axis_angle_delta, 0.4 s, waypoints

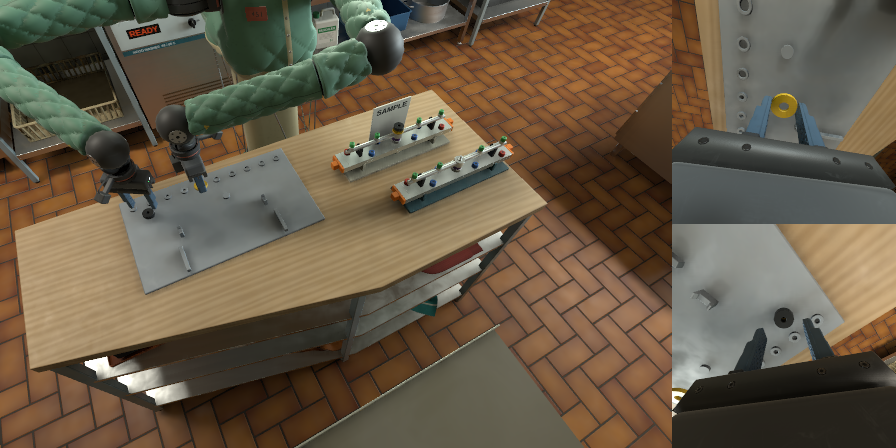R 602 -504 67, 0 0 -100, -36 -93 0, 52. L 616 -339 112, 0 0 -100, 99 15 0, 34. Base. Camera 1357 -246 938, -50 22 -84, 33 94 5

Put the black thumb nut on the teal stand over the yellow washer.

right position: 0.1 -0.1 -4.2
left position: 0.0 0.0 0.0; rotation: -0.93 0.36 0.03 0.1; gripper: 0.0
base: 0.0 0.0 0.0
